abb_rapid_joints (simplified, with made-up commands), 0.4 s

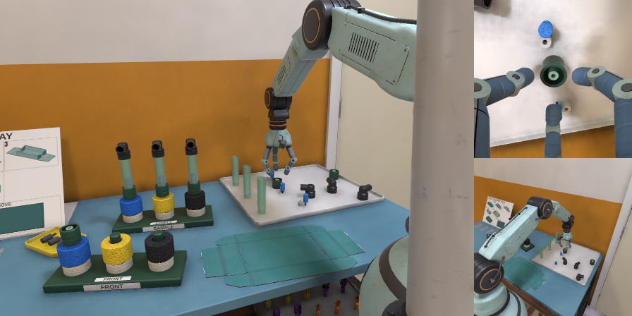R joints 17 56 65 2 53 -48, 605 -187 71, 0 0 -100, 86 51 0, 47, tips 0 -31 147, 27 16 147, -27 16 146. Torso joints 307. Base. Camera -154 449 406, 82 -50 -28, -53 -85 -3
MoveAbsJ [16.8,56.4,65.2,2.0,53.3,-48.3], v10, fine, tool0;
g_MoveTo 47.0;
Set_thumb [0.0,-31.3,146.5];
Set_index [27.3,15.8,146.5];
Set_middle [-27.4,15.8,146.2];
Set_torso [306.7];
Set_base [0.0,0.0,0.0];

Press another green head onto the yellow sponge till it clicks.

MoveAbsJ [16.7,56.9,65.4,1.9,52.3,-48.2], v10, fine, tool0;
g_MoveTo 47.1;
Set_thumb [0.0,-31.6,146.4];
Set_index [27.4,15.8,146.6];
Set_middle [-27.2,15.9,146.3];
Set_base [0.0,-0.1,0.0];
